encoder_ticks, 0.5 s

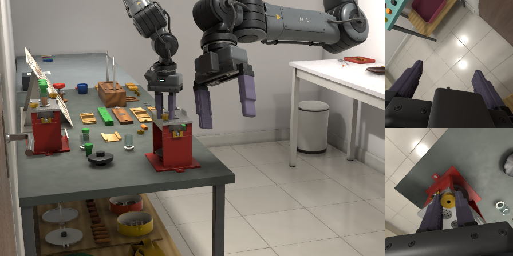R joints 60 26 -111 100 -60 -32 -62, 309 -109 172, 0 0 -100, 67 -74 0, 26. L joints 12 26 0 92 2 -92 11, 527 493 327, 18 44 -88, 29 -88 -37, 94. Torso joints 708. Base. Camera 1136 1326 593, -52 -81 -27, -84 54 0
2735,2347,790,3188,1364,1684,1341,26,2180,2342,2042,3091,2068,1004,2173,94,708,0,0,2048

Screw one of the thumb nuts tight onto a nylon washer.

2626,2377,941,3172,1285,1621,1981,0,2181,2342,2041,3090,2069,1004,2174,94,708,0,0,2048
